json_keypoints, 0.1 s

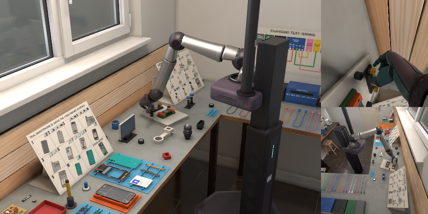R 646 102 42, 19 -61 -77, 96 29 0, 20, tips 15 22 124, 15 72 125, 6 43 74, -10 40 66, -21 39 60. Base. Camera -903 1639 1053, 62 -66 -42, -73 -68 -1
{"arm": {"points": [624.0, 174.8, 135.0, 627.1, 95.8, 42.4, 665.6, 107.6, 42.5], "thumb": [15.3, 22.3, 124.4], "index": [15.2, 71.6, 125.2], "middle": [6.2, 43.5, 74.0], "ring": [-9.8, 40.1, 66.2], "little": [-21.3, 38.7, 59.9]}, "base": [0.0, 0.0, 0.000]}

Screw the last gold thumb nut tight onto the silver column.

{"arm": {"points": [623.4, 174.6, 135.1, 627.4, 95.9, 42.6, 664.0, 107.1, 42.6], "thumb": [15.2, 24.9, 124.4], "index": [15.2, 69.4, 125.1], "middle": [6.0, 43.8, 73.8], "ring": [-9.9, 40.2, 66.3], "little": [-21.1, 38.6, 59.9]}, "base": [0.0, -0.1, 0.000]}
